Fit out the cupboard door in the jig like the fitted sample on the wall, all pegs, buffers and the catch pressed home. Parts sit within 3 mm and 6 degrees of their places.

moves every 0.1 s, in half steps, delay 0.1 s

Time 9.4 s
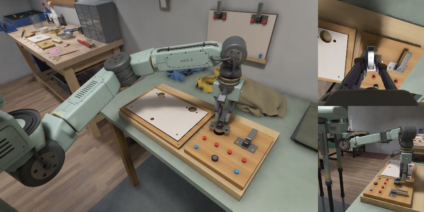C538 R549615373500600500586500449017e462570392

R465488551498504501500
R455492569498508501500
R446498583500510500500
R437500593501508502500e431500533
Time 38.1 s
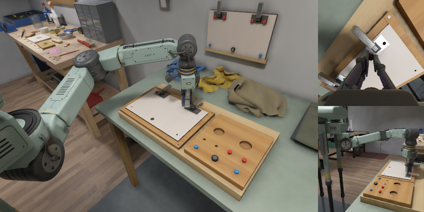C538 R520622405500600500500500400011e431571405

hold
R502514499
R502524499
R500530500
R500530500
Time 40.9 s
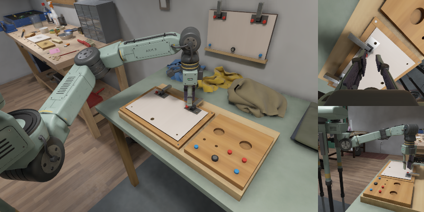C538 R523614399500600500485500401025e433568404

R538496408500566500500e550496484
R543500400500570500500e559502480
R543500395500572500500e560504477
R542500398498572501500e563504474
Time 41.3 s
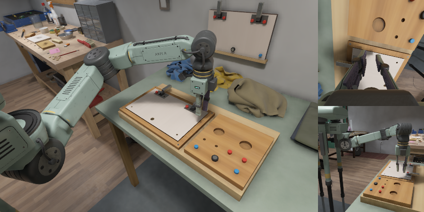C538 R531613379500600500442501419025e443567401

R541500396498574501500
R542500398500572500500
R544500397500572500500
R541504405500566500500e565504458
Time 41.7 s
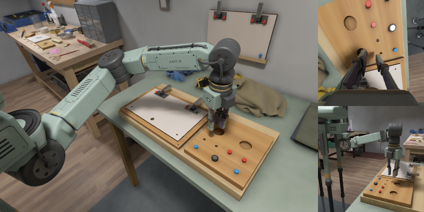C538 R540613358500600500409500459025e457568394

R532508422498556501500e552502463
R524512442498542501500
R516516461499528498500
R509518479499514498500
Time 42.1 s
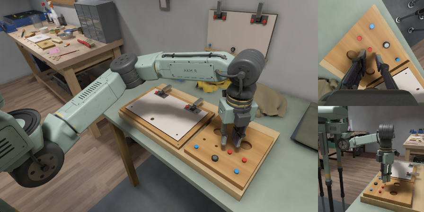C538 R546615343499600500400499495025e469570386

R503516492499506498500
hold
R500504500500500500500
hold
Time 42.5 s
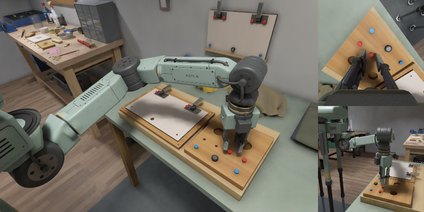C538 R547617341500600500400500500025e471572386

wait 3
R498516501
R498530501
R498532501
R498520501500500500481
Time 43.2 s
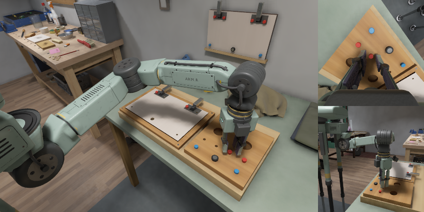C538 R547621341500600500400500500025e470573386

R500512500
hold
R500502500
hold
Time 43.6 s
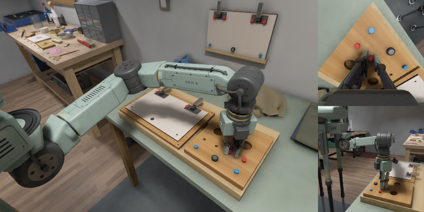C538 R547624341500600500400500500012e470575387

hold
R500498500
R500490500
R500480500
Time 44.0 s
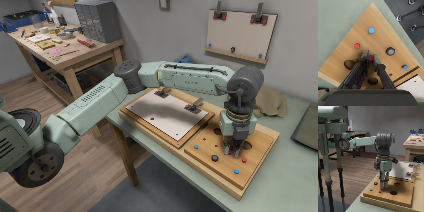C538 R547623341500600500400500500011e470575387

R500464500e501474493
R499456503
R491462515
R482476534
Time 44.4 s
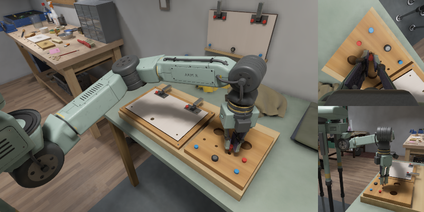C538 R547616341500600500400500500011e470571386

R469486556
R459492573e443500541
R449496591e430500546
R443498597e419488545
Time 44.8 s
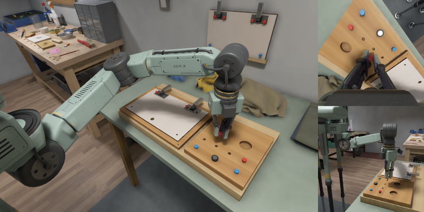C538 R540613354501600500400501500011e462570392

R438500606e408474540
R439500608e412482534
R441500607e420502531
R440502605e425510527
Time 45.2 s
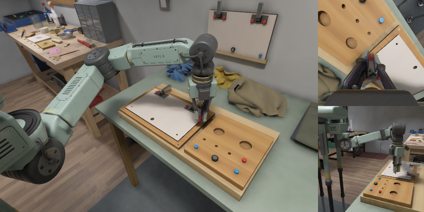C538 R527613376501600500400501500011e444567401

R439500603e427508522
R441498603e429508517
R441500607e434506512
R440502605e441508509
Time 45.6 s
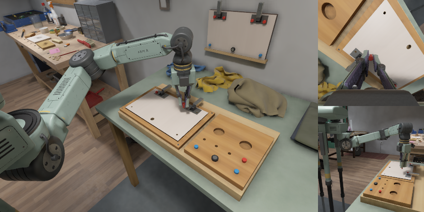C538 R514613398501600500400501500011e428569406

R440500605e447508507
R441500603e448506504
R447504591e460506504
R457508574e473506503
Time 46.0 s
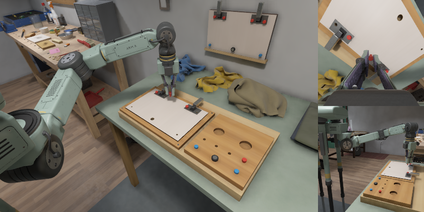C538 R502613420501600500400501500011e415571407

R473512550501500502500
R484514528
R493512514
R498508505
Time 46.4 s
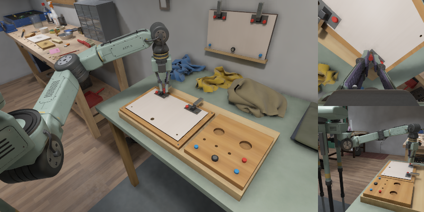C538 R496616429500600500400500500011e411573408

R500506500
hold
hold
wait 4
R500510500
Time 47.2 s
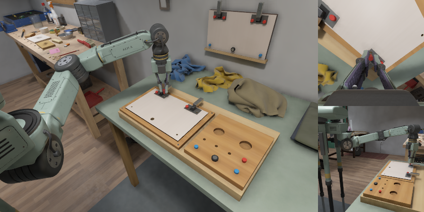C538 R496616429500600500400500500011e411574408

R501520497
R499522498
R500518500
R501516502
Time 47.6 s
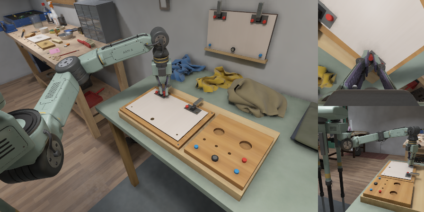C538 R496620429500600500400500500011e410576408

R501514502
R500508500
hold
hold
R500514500
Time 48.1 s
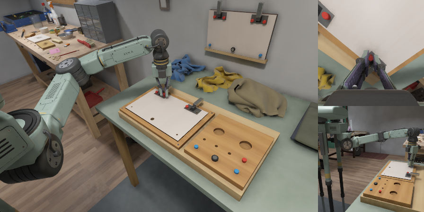C538 R496622429500600500400500500011e410577408

R500524500e494508500
R502528499e498506501
R502528499
R502528499
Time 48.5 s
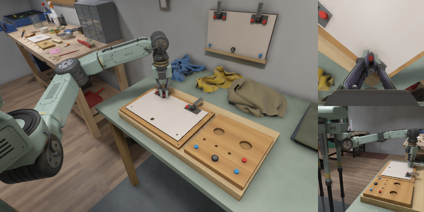C538 R496624429500600500400500500011e410577408

hold
R502516499
R502506499
R502500499
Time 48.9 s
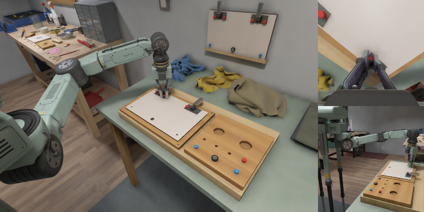C538 R496624429500600501400500500011e410578408

R502496499
hold
hold
R502494499499500498511
hold
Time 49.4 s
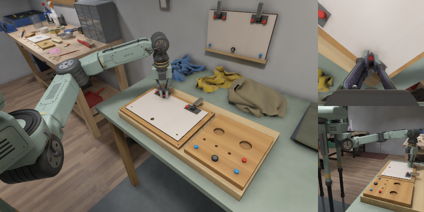C538 R496624429500600500400500500011e410578408

hold
hold
R500502500
hold
R500492500
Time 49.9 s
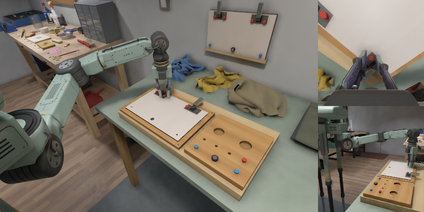C538 R496624429500600500400500500022e410577408

R500474500
R505458491500500500503
R512454478
R526462459e522472495
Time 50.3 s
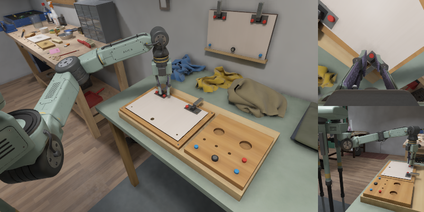C538 R497618428500600500400500500025e410576408

R539474438e531476496
R549486421e542482496
R559494406
R561500401
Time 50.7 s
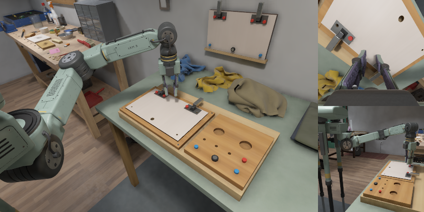C538 R506613414500600500400500500025e417571407

R562500398500500500500e563494491
R563500396e568490487
R565500395e573490483
R564500398e571488479
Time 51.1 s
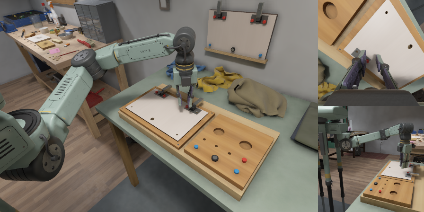C538 R519613392500600500400500500025e430569405

R561500401
R562500398
R564502398e580494464
R565502395e582492457
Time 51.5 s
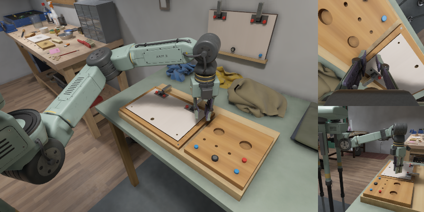C538 R532613371500600500400500500025e446568400

R562498398e580490452
R562498398
R564500398
R558504404
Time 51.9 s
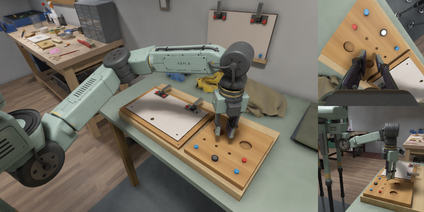C538 R545613350499600500400499500025e463566390

R549506419e558498446
R536512442
R523516462
R513518479
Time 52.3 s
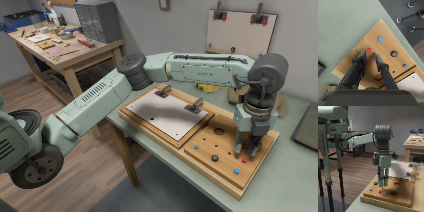C538 R555615334499600500400499500025e477566378

R505516491
R500510500
hold
hold
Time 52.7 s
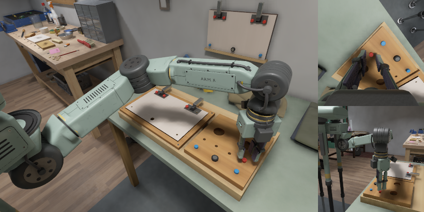C538 R556617332500600500400500500025e479568377

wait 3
R500516500
R498530501
R498532501
R500520500500500500481
